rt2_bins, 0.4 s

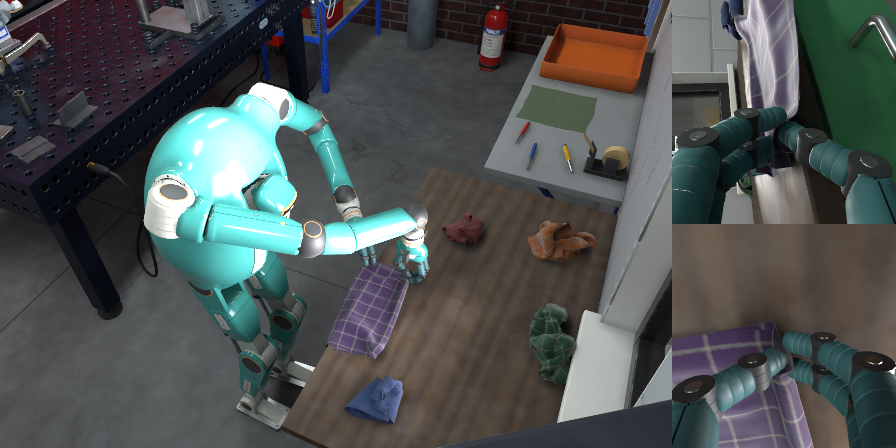R 491 117 796, 1 0 -100, 99 -11 1, 0, tips 0 -6 141, 12 7 143, -12 8 144. L 362 120 795, 64 -70 -31, -21 23 -95, 0, tips 0 5 142, 12 -6 144, -12 -7 144. Base. Camera 806 -933 2078, -33 63 -70, 91 42 -4

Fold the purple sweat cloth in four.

0 126 128 128 128 128 128 255 128 130 127 128 126 128 128 125 128 128 128 128 128 128 128 255 128 128 128 128 128 128 128 128 128 128 128 128
